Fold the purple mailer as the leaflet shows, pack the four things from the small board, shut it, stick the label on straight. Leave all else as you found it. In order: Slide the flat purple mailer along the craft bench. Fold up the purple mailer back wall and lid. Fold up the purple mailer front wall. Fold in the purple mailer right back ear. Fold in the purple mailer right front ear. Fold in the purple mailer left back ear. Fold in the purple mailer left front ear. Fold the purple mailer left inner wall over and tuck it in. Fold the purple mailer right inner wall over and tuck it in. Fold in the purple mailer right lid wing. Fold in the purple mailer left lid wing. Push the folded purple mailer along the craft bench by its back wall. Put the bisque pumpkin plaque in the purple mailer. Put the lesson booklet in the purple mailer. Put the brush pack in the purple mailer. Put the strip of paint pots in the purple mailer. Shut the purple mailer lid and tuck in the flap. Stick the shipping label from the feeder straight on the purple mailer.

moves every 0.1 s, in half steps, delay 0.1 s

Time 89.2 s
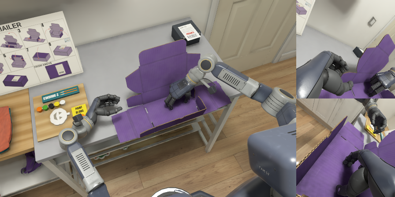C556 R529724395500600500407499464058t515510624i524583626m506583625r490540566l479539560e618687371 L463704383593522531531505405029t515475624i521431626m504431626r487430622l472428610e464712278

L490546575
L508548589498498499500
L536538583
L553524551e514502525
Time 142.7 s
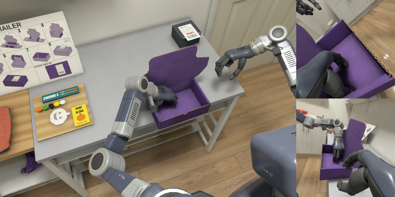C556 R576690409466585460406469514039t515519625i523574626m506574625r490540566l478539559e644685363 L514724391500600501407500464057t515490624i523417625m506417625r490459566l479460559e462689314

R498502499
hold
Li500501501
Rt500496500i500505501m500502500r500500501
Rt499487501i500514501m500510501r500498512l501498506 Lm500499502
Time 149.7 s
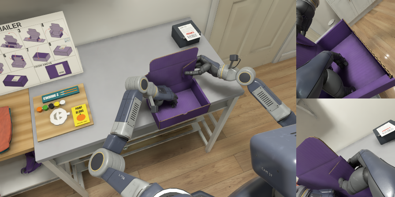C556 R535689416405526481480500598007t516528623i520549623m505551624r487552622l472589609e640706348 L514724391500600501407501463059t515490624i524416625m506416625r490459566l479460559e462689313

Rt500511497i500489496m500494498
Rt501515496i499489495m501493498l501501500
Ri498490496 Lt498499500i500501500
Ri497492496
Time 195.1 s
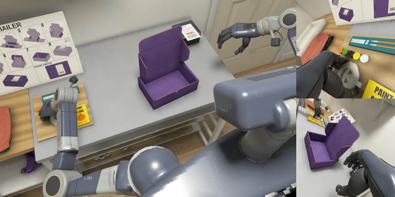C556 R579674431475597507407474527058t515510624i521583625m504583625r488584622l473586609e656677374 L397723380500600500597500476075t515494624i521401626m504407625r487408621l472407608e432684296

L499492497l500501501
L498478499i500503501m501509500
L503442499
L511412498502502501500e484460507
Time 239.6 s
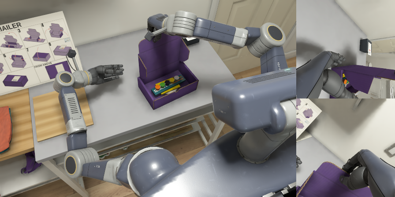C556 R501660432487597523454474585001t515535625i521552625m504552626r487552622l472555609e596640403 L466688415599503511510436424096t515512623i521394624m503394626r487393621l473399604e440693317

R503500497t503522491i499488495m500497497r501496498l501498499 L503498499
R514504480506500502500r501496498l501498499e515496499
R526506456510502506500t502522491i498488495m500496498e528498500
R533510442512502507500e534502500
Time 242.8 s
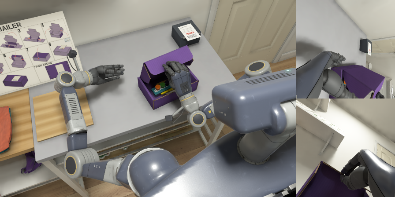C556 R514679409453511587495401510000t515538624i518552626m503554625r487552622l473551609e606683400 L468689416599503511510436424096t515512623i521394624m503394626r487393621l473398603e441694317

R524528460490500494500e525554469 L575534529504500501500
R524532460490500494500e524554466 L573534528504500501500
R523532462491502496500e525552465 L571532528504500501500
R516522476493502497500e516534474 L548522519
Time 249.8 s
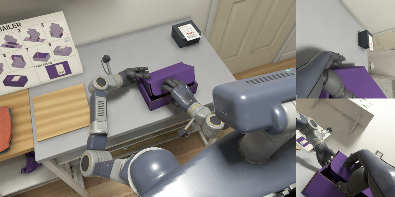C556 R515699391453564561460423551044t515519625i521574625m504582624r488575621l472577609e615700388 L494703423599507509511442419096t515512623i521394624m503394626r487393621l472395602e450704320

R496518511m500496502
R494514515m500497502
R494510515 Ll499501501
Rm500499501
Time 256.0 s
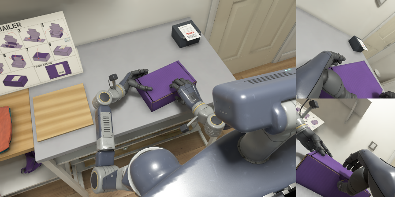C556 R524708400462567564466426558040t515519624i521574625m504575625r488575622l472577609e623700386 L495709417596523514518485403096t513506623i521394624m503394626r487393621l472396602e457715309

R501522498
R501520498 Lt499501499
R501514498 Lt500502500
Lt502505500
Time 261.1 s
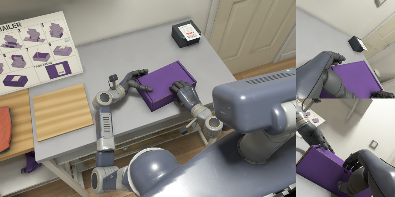C556 R524713401462566565466425557039t515519624i521574625m504575626r488575622l472577609e625700385 L495709417596523514518486403096t515512623i521394624m503394626r487393621l472396602e458716309

R503444497 L469462509502502505500t500483501i500516501m501512499r500512500l501509505
R506410502m500499499e490486513 L458446509505504515500t500484501i500514501m500511500r500512500
R513404516498502499500i501500500m500506502e498474521 L466450500511510528500t500486500i500512500m500513500r500512500l500505503
R523420539494502498500m500507502 L481458488515514538500t500486500i500512500m500512500r500512500l500508503
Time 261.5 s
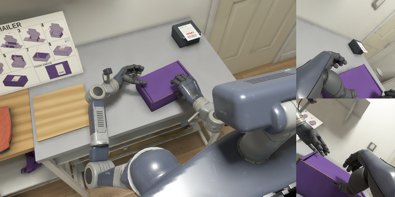C556 R525700402463567564466426558036t515519624i520574625m504568623r488575622l472577609e624699386 L488701418594531512516490402072t515495624i521410626m504406625r488406622l473404606e453711312

R536444568493504497500 L487462484518514541500t500487500i500511500m500512500r500512500l500510503
R543462583491506496500 L489464483518514541500t500489500i500512500m500512500r500512500l500512501
R545470588491506496500e560452495 L489464483516514541500t500491500i500512500m500512500r500512500l499509500
R543472588491504495500e555446496 L488466480516514541500t500492500i500512500m500512500r500512500e469458503
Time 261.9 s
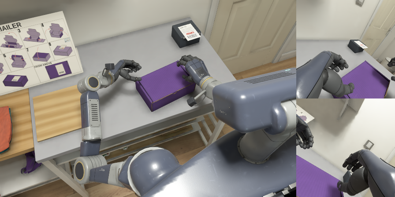C556 R533689417467572561466431564039t515519625i521574625m504574625r488575622l472577609e632691388 L484694415582557508506506400041t515480624i521426626m504422625r488421622l473418610e446703314

R543472588491504495500e547448495 L489472479518514541500t500492500i500506500m500512500r500512500l500508499
R543472588491506496500e538450496 L490480475516514541500t500501500i500502500m500501500r500507500l500512499
R543472588491506496500 L491486473516514541500t500493498i500506498m500501499r500504500
R543472588489504496500 L492492471516514541500t499500500i500501500m500501500l500503500
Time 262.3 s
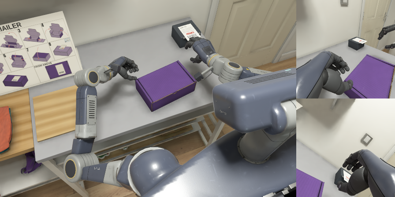C556 R542683437472578556466437570039t515519625i521574625m504574625r488575622l472577609e642679387 L481690411561579509491519402026t515474624i521434626m504431625r488434622l473430609e440695314

R543472588489504496500 L493498467516514541500t500492498i500504499m500504499l500502500
R543472588491506495500e511448504 L494504466516514543500t501487496i500506498m500506499
R541472587491506495500e503448508 L495508464516514543500t500501501i500499501m500502501
R543472588491504496500e502448507 L493510463516514541500t500501501i500500501m500500501
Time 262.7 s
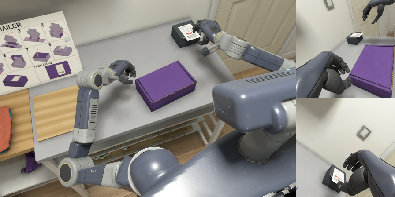C556 R552677456477583551466444576039t515519625i521574625m504574625r488575622l472577609e646668387 L478690404535593515474525407010t516463621i521441624m504436624r488435622l473433609e437692310

R543474588491504496500e494450510 L493514463516514541500t500507503i500495502m500499501
R534476571493504497500 L495512470513512533500i500498500
R515486534 L498504484507506516500t500503501
R504496506
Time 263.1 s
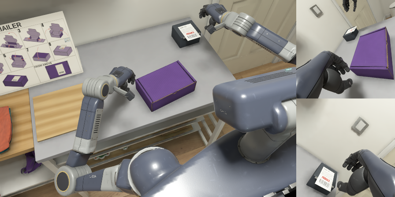C556 R560672473480587546467450580039t515519624i521574625m504574625r488575622l472577609e646657389 L476693398511597523459526413019t515470624i521436625m504435625r488435622l473433609e436692303

hold
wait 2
L501500498
R497502497
hold
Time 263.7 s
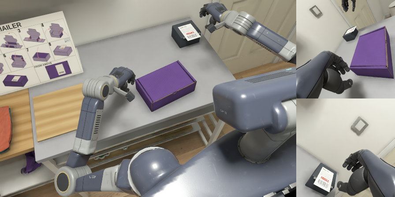C556 R560672473480587546467450580039t515519624i521574625m504574625r488575622l472577609e645657389 L476693398511597523459526413020t515471625i521436625m504435625r488435622l473433609e436692303

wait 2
Rt500499500i500502500
Rt500493501i500509501m500505501r500495498l500499500
Rt500483501i501520501m501515502r500481489l502487497
Rt500474499i502523500m502525501r502468470l506468483
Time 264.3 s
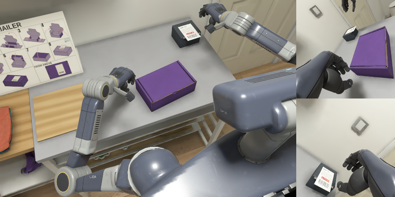C556 R559673473480587546467450580043t515518625i521577626m504575625r488574621l472577609e645657389 L476693398511597523459526413020t515471625i521436625m504435625r488435622l473433609e436693303

Rt500476497i502519498m502526499r503471456l506464461
Ri501511498r502485459l503477458
Rt500493499i501507499r501497479l501494472
Rr500500494l500501488
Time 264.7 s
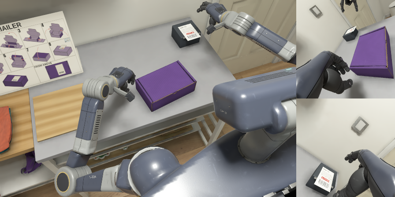C556 R559673473480587546467450580096t515491623i523602625m506604626r490539576l479538573e645657389 L476693398511597523459526413020t515471625i521436625m504435625r488435622l473433609e436693303

Rr500500498l501500497
Rr500501496l500501497
hold
Rr500500498
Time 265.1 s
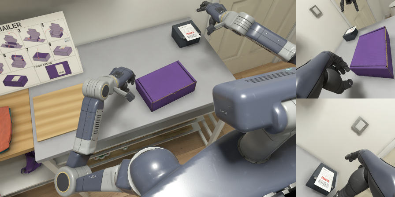C556 R559673473480587546467450580096t515488623i524604625m506606625r490540568l479538561e645657389 L476693398511597523459526413020t515471625i521436625m504435625r488435622l473433609e436692303

hold
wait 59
R501518496509500504500t500511501i500494500m500493500
R504538495519500507500t500516501i500488500m500488500
R504546495524500509500t500514501i500488500m500488500
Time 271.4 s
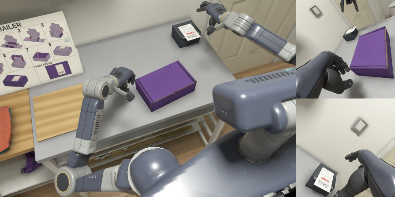C556 R559674473480585548467448579096t515491624i524603625m506604625r490540566l478539560e646660389 L476693398511597523459526413020t515471625i521436625m504435625r488435622l473433609e436692303

R504544495524500509500t500512500i500489500m500488500e501594475
R502544494522500509500t500513500i500487500m500488500e496592471
R502542494522500509500t500513500i500488500m500488500e486600464
R501542496524500509500t500512500i500488500m500488500e476608456
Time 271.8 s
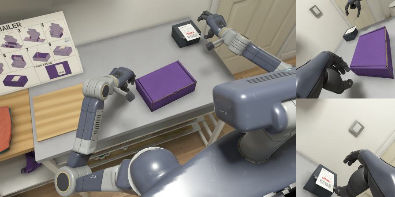C556 R560684473474574562471433568062t515509624i524586625m506588625r490540566l478539560e647680383 L476693398511597523459526413020t515471625i521436625m504435625r488435622l473433609e436693303

R501542496523500511500i500495500m500488500
R501544496523500511500t500502500i500495500m500495500
R503542499524500509500t500498500i500499500
R500540500524500509500t500504499i500496499m500498499r500501499l501500499
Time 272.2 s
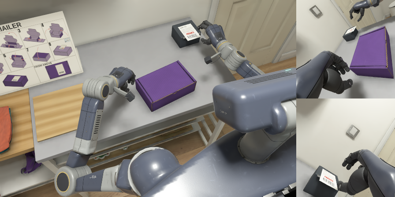C556 R560693473469560574477420555039t515520625i524575625m506574625r490540566l478539560e640704371 L476693398511597523459526413020t515471625i521436625m504435625r488435622l473433609e436693303

R499540504520500508500t500502500i500498500m500498500r500501500l501500500
R495546513511502504500t501507499i500496500m500497500r500500499l500500499
R491546522t500499500i500500501m500499500r500500501l500500501
R489542528503500499500t500499500
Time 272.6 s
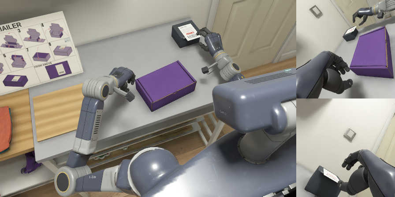C556 R559702475466547581482412544034t515522624i524572625m506573625r490540566l479539559e622722359 L476693398511597523459526413020t515471625i521436625m504435625r488435622l473433609e436693303

R490534531i500501500
R488520530
R490504526m500500501
R491496524
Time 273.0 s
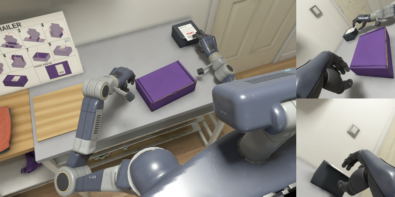C556 R556710482466547581481412543035t515522624i524572625m506572625r490540567l479539560e609724359 L476693398511597523459526413020t515471625i521436625m504435625r488435622l473433609e436693303

R492496525
R496496516
R500496504499500502500
hold
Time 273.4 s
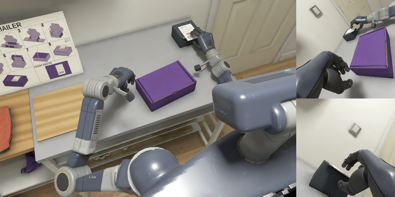C556 R554710486466547582481412543035t515522624i524572625m506572626r490540567l479539560e605723363 L476693398511597523459526413020t515471625i521436625m504435625r488435622l473433609e436693303

hold
R501498496
hold
Rt500504500i500495500m500494500
hold
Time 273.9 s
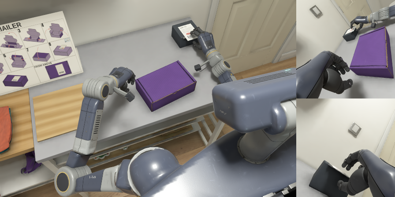C556 R554709486466547581482412543035t515522624i524572625m506572626r490540567l479539560e605723363 L476693398511597523459526413020t515471625i521436625m504435625r488435622l473433609e436693303

Rt500504500i500495500m500494499
Rt500504500i500495500m500494499
Ri500495500m500495500
Rt500503500i500495500m500496500
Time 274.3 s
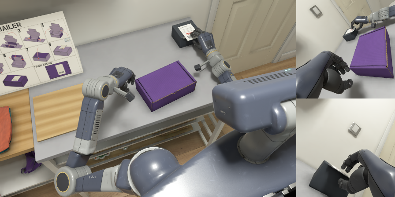C556 R554709486466547581482412543022t515527624i524565626m506564625r490540567l479539560e605723363 L476693398511597523459526413020t515471625i521436625m504435625r488435622l473433609e436693303

Rt500504500i500495500m500496500
Rt500504500i500495500m500495500
Rt500504500i500494500m500495500
Rt500504500i500494500m500495500
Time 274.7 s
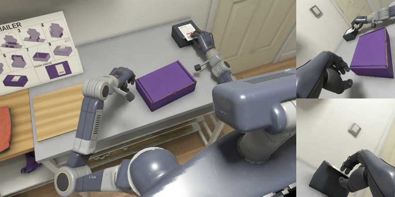C556 R554709486466547581482412543012t515531624i524559626m506558625r490540567l479539560e605723363 L476693398511597523459526413020t515471625i521436625m504435625r488435622l473433609e436693303

Rt500504500i500494500m500497500
Rt500504500i500499499m500500499
Rt499504500m500501499
Rt499504500
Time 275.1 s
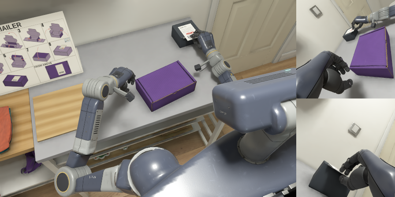C556 R554709486466547581482412543005t516535624i524555626m506556626r490540567l479539560e605723363 L476693398511597523459526413020t515471625i521436625m504435625r488435622l473433609e436693303

Rt500504500
Rt500504500
R501498498t500504500
Rt501505498i499497499m500498499r500500499l500500499
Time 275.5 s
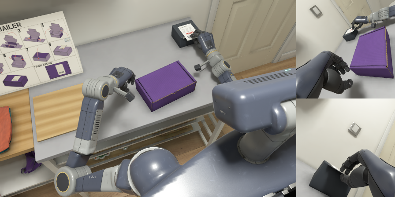C556 R554709486466547581482412543002t515540625i524557625m506557625r490540567l479539560e605723363 L476693398511597523459526413020t515471625i521436625m504435625r488435622l473433609e436693303

Rt501511496i498494498m500495498r500500497l500500497
Rt502515494i498491497m500492497
Rm500492497r500500497l501500497
Ri498491497r500500497l501501497
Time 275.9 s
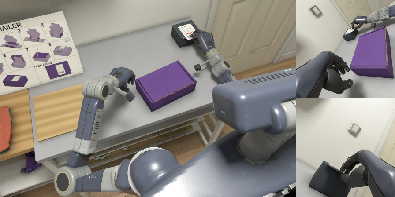C556 R554709486466547581482412543000t515542624i523556625m506557625r490540564l479539558e605723363 L476693398511597523459526413020t515471625i521436625m504435625r488435622l473433609e436693303

R501494498m499492496r500500497
R501482498r500500497l500500498
R503470497r500500497l500500498
R505462491i499491497l500500498
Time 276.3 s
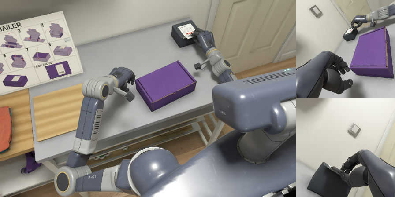C556 R554707487466547581482412543000t515544623i523555625m506555624r490540560l479540554e607722364 L476693398511597523459526413020t515471625i521436625m504435625r488435622l473433609e436693303

R507460488r500501497l500501498
R507462488
R508450486
R510428474m500493497r499501499l500501499
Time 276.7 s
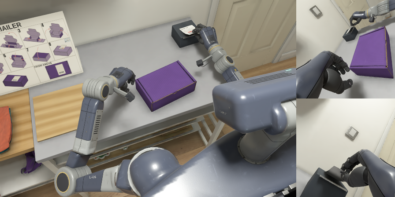C556 R555699485466547581482412543000t515544623i524554625m506555624r491541557l479541552e615719367 L476693398511597524459526413020t515471625i521436625m504435625r488435622l473433609e436693303

R505424455e576456521
R492436437500498500500e559466508
R476458424500496500500t501512495r500501499
R461480418501496498500
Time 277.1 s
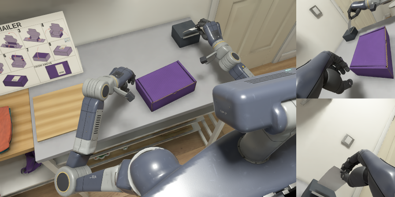C556 R554684474465547581482412543000t515544623i524554625m507555625r490542557l478542551e629711371 L476693398511597523459526413020t515471625i521436625m504435625r488435622l473433609e436693303

R451494416500496500500
R449498416500494500500
R451496416500494500500e483522478
R453496417500496500500e480520479
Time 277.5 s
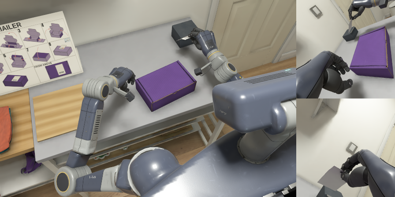C556 R545683458463547580480412543000t515544623i524554625m507555625r490542556l478542551e628716365 L476693398511597523459526413020t515471625i521436625m504435625r488435622l473433609e436693303

R451498416500494500500
R451498416500494500500
R451498416500494500500
R452498415e468520477
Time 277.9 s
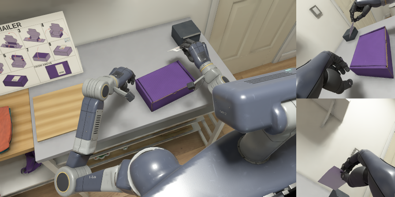C556 R534682440460547579479412542000t515544623i524554625m507555625r490542556l478542551e623721359 L476693398511597523459526413020t515471625i521436625m504435625r488435622l473433609e436693303

R452498415500496500500e469516481
R453498417500494500500
R465498437
R484500470
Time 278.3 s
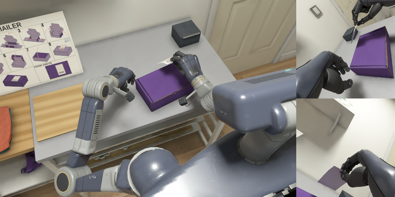C556 R522682420457547577477412541000t515544623i524554625m507555625r490542556l478542551e615725354 L476693398511597523459526413020t515471625i521436625m504435625r488435622l473433609e436693303

R498500493
Rt501511496m499492496r500501500
hold
R501498498
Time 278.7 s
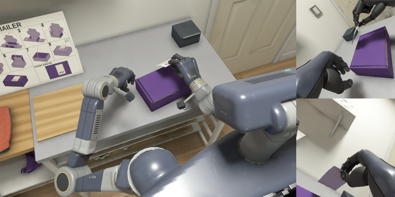C556 R521682418457547577477412541000t515544623i524554625m507555624r490543556l478542551e613726353 L476693398511597523459526413020t515471625i521436625m504435625r488435622l473433609e436693303

R501504498 L504498500499502502500
R505532498 L512500507496508505500
R508558495e512518425 L521502512491514507500
R509552488e517508445 L526504516490518509500
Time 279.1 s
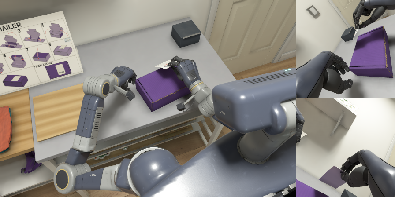C556 R521685418457547577476412541000t515543623i524554625m506554624r490543556l478542551e613727348 L477693398510597522456524413020t515471625i521436625m504435625r488435622l473433609e436691305

R508534484 L528504517490520509500
R508526484 L527504519488518508500
R510526485 L528504517487518510500
R512524485 L528504517487520510500e503466548
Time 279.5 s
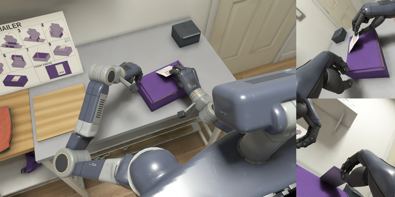C556 R523695415457547577477412541000t515543623i524554625m506554624r490543556l478542551e618728341 L482695403506599511442512420020t515471625i521436625m504435625r488435622l473433609e435685315

R510522487 L528504517490520509500e507468548
R507522488 L528502517490518509500e512472547
R506522490 L526504516488518508500e515472549
R506526490 L526504516488518508500
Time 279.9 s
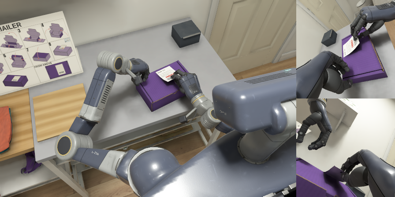C556 R524700412457547577477412541000t515543623i524554625m506554624r490543556l478542551e625725344 L488696406500600502430501428020t515471625i521436625m504435625r488435622l473433609e436678325

R506530490 L526504516490518509500
R505520493 L517502511493512506500
hold
L501498498
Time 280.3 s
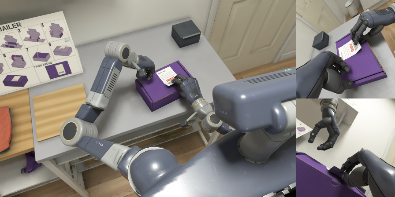C556 R525705411457547577477412541000t515543623i524554625m506554624r490543556l478542551e629723345 L492697409494600495423492437020t515471625i521436625m504435625r488435622l473433609e440673334

hold
hold
hold
hold
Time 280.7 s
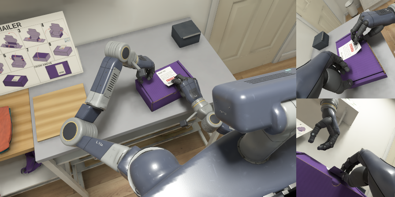C556 R525705411457547577477412541000t515543623i524554625m506554624r490543556l478542551e629723345 L492697409494600495423493437020t515471625i521436625m504435625r488435622l473433609e440673334

R501498498
hold
hold
R503498497499500502500 L533506515
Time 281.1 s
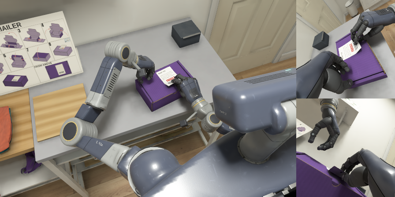C556 R525705411457547577477412541000t515543623i524554625m506554624r490543556l478542551e629723345 L492697409494600495423493436020t515471625i521436625m504435625r488435622l473433609e440673334

R504498495498500506500 L564512534
R504500495498500506500 L578516541e540492552
R504500495496500505500 L576516541502498501500
L569522538
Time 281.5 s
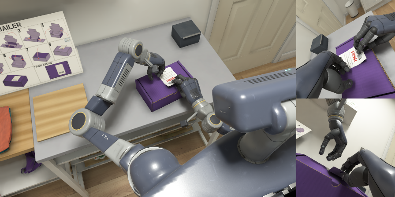C556 R525705410455547576479412542000t515543623i524553625m506554624r490543556l478542551e629723345 L505700417494600495423492436020t515471625i521436625m504435625r488435622l473433609e446673342

R501498496 L557532529
L533534515
L509530504
L501518498
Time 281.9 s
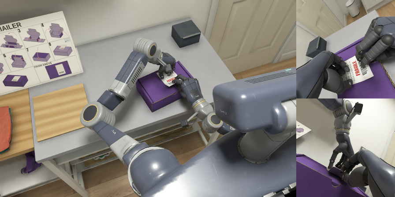C556 R526705410455547576480412543000t515543624i524553625m506554624r490543556l478542551e630723345 L515705422494600495424493436020t515471625i521436625m504435625r488435622l473433609e454674349

Li500497501
Li500496502
Li500495502
L496514494i500494502
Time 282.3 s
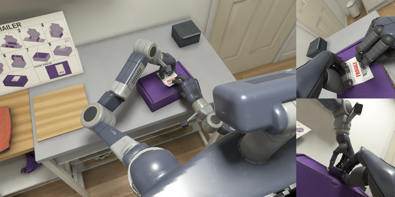C556 R526705410455547576480412543000t515543624i523553625m506554624r490543556l478542551e630723345 L515706422495600497424494436017t515471625i521439624m504437625r488435622l473433609e454675349

Li500493502m500498501
Rt501509497i499495498m499494497 Li500493502
Rt500503499i500498499m500498499 Li500492502m500498501
Rt500499500i500501500m500501500
Rt500498500i500503500m500502500 L497514497i500491502
